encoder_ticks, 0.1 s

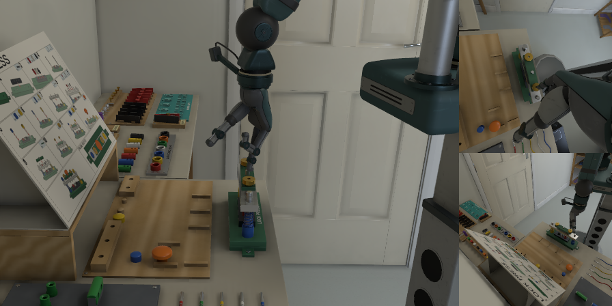R joints -88 36 113 31 160, 78 483 185, -19 57 -80, 25 -76 -60, 72, tips 15 -12 123, 16 106 124, 6 44 76. Torso joints 770. Base. Camera -808 759 558, 89 -27 -37, -28 -96 3
1044,2454,3331,2406,3867,72,15,-12,123,16,106,124,6,44,76,770,0,0,2048

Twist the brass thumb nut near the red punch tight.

1047,2452,3337,2397,3842,63,15,-1,124,16,98,125,6,44,74,770,0,0,2048
